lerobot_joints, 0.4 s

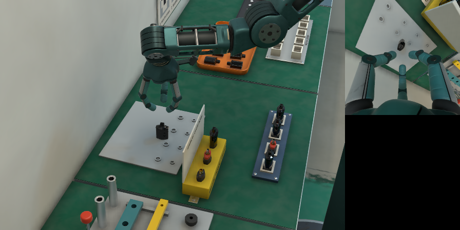R joints -71 38 53 -39 -101 -78, 300 429 131, -1 0 -100, -82 58 0, 34, tips 0 -25 152, 22 13 153, -22 12 153. Torso joints 808. Base. Camera -737 895 979, 71 -34 -62, -43 -90 0
{"j1.pos": -70.8, "j2.pos": 37.5, "j3.pos": 53.5, "j4.pos": -38.8, "j5.pos": -101.1, "j6.pos": -78.4, "grip.pos": 23, "thumb_x.pos": 0.0, "thumb_y.pos": -25.0, "thumb_z.pos": 152.4, "index_x.pos": 21.8, "index_y.pos": 12.6, "index_z.pos": 152.8, "middle_x.pos": -21.6, "middle_y.pos": 12.5, "middle_z.pos": 152.5, "t1.pos": 807.7, "forward.pos": 0.0, "left.pos": 0.0, "turn_left.pos": 0.0}

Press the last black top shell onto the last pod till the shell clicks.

{"j1.pos": -70.8, "j2.pos": 37.3, "j3.pos": 54.3, "j4.pos": -38.9, "j5.pos": -101.6, "j6.pos": -78.8, "grip.pos": 23, "thumb_x.pos": 0.0, "thumb_y.pos": -24.4, "thumb_z.pos": 152.4, "index_x.pos": 21.1, "index_y.pos": 12.4, "index_z.pos": 152.8, "middle_x.pos": -20.9, "middle_y.pos": 12.2, "middle_z.pos": 152.5, "t1.pos": 775.9, "forward.pos": 0.1, "left.pos": 0.0, "turn_left.pos": 0.0}
